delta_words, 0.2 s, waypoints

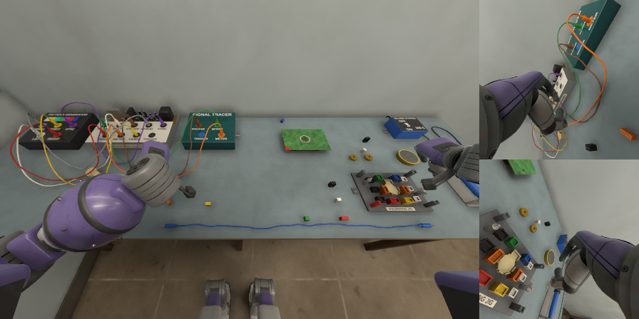R 558 397 254, 62 79 -1, 1 0 100, 8, tips 17 30 106, 18 63 108, 7 43 74, -10 40 66. L -257 398 254, -61 79 10, 0 13 -99, 8, tips 17 -30 106, 18 -64 108, 6 -44 74, -10 -40 66. Base. Head 0 55. Camera 1324, 0 82 57, 100 0 0

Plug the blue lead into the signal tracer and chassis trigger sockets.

R right 7 down 20 near 52 tipright 5 open 1t500500500i499500500m500500500r500500499 L right 14 down 20 near 50 tipaway 1 tipleft 6 open 1t500501500i500500500m500500500r500500500 B500500500
